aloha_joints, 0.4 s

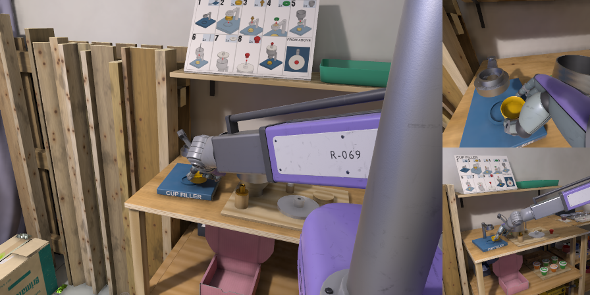R joints -47 71 139 -54 -40 129, 624 477 861, 37 53 -76, 82 -57 0, 27, tips 15 16 122, 15 83 123, 6 35 81, -8 30 73, -18 32 66. Torso joints 711. Camera -269 268 1300, 92 15 -36, 17 -99 3
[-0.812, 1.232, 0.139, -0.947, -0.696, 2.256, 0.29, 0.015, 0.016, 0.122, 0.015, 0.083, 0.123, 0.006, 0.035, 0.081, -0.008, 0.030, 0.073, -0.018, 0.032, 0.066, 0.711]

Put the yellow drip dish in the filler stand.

[-0.821, 1.242, 0.173, -0.941, -0.707, 2.252, 0.14, 0.015, 0.020, 0.122, 0.015, 0.079, 0.123, 0.006, 0.035, 0.081, -0.009, 0.031, 0.072, -0.017, 0.032, 0.066, 0.711]
